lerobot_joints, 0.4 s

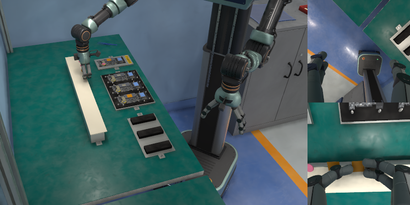R joints -5 44 72 47 -72 -64, 359 -547 41, -1 0 -100, 63 78 0, 17, tips 0 -19 129, 12 15 131, -12 15 130. L joints 21 -4 93 -4 -114 90, 514 215 203, 0 0 -100, 0 -100 0, 126, tips 0 75 145, 12 -74 147, -12 -74 147. Torso joints 904. Base. Camera 1459 432 1004, -70 -37 -61, -49 87 4
{"right_j1.pos": -5.5, "right_j2.pos": 43.9, "right_j3.pos": 72.0, "right_j4.pos": 46.6, "right_j5.pos": -72.0, "right_j6.pos": -64.2, "right_grip.pos": 13, "right_thumb_x.pos": 0.0, "right_thumb_y.pos": -19.0, "right_thumb_z.pos": 129.2, "right_index_x.pos": 11.5, "right_index_y.pos": 14.6, "right_index_z.pos": 130.6, "right_middle_x.pos": -11.5, "right_middle_y.pos": 15.4, "right_middle_z.pos": 130.1, "left_j1.pos": 20.7, "left_j2.pos": -3.7, "left_j3.pos": 92.9, "left_j4.pos": -3.8, "left_j5.pos": -113.6, "left_j6.pos": 89.8, "left_grip.pos": 100, "left_thumb_x.pos": 0.0, "left_thumb_y.pos": 75.1, "left_thumb_z.pos": 145.4, "left_index_x.pos": 11.5, "left_index_y.pos": -74.1, "left_index_z.pos": 146.5, "left_middle_x.pos": -11.5, "left_middle_y.pos": -74.1, "left_middle_z.pos": 146.5, "t1.pos": 904.2, "forward.pos": 0.0, "left.pos": 0.0, "turn_left.pos": 0.0}

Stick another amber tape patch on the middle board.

{"right_j1.pos": -10.4, "right_j2.pos": 45.7, "right_j3.pos": 80.6, "right_j4.pos": 47.6, "right_j5.pos": -73.3, "right_j6.pos": -46.4, "right_grip.pos": 12, "right_thumb_x.pos": 0.0, "right_thumb_y.pos": -17.8, "right_thumb_z.pos": 129.1, "right_index_x.pos": 11.5, "right_index_y.pos": 13.4, "right_index_z.pos": 129.7, "right_middle_x.pos": -11.5, "right_middle_y.pos": 14.6, "right_middle_z.pos": 130.0, "left_j1.pos": 20.6, "left_j2.pos": -3.7, "left_j3.pos": 93.1, "left_j4.pos": -3.7, "left_j5.pos": -113.6, "left_j6.pos": 89.8, "left_grip.pos": 100, "left_thumb_x.pos": 0.0, "left_thumb_y.pos": 75.2, "left_thumb_z.pos": 145.4, "left_index_x.pos": 11.5, "left_index_y.pos": -74.1, "left_index_z.pos": 146.5, "left_middle_x.pos": -11.5, "left_middle_y.pos": -74.1, "left_middle_z.pos": 146.5, "t1.pos": 904.1, "forward.pos": 0.0, "left.pos": -0.1, "turn_left.pos": 0.0}
